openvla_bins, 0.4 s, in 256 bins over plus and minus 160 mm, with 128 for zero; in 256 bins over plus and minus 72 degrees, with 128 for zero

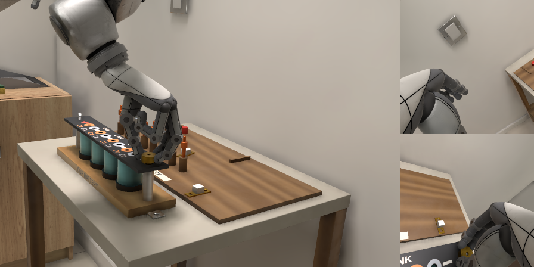R -83 30 745, -6 96 29, 99 10 -13, 13, tips 16 35 133, 26 61 134, 8 68 135, -11 46 61. L -366 -334 1186, -7 96 28, -81 11 -58, 104, tips 9 10 133, 25 -112 135, 6 -113 135, -11 -113 131. Base. Camera 343, 7 -96 -28

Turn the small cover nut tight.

128 127 127 128 128 128 3 126 102 139 130 137 132 130 144 136 128 128 128 128 128 128 128 128 128 255 128 128 128 128 128 128 128 128 128 128 128 128 128 128 128
